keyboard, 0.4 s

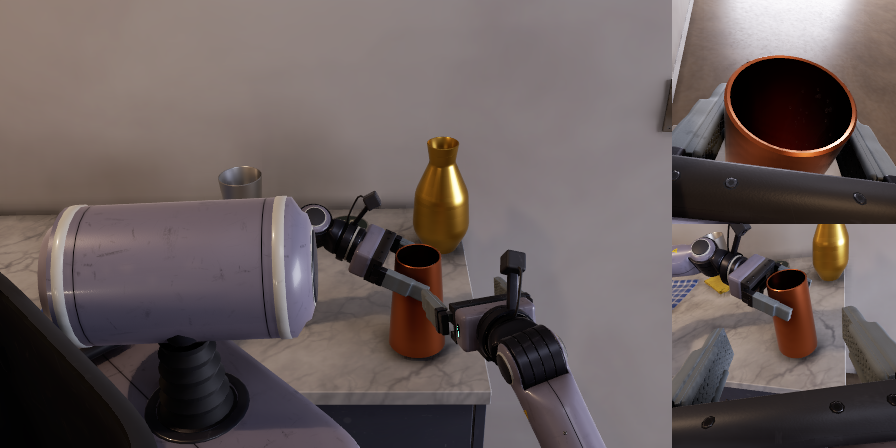R 149 605 834, -20 26 94, 98 0 21, 94. L 119 710 1038, 90 34 -28, -30 0 -95, 84. Camera 857, -2 50 86, 100 4 0

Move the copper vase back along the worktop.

L> a55 r14 w27 q5 x10
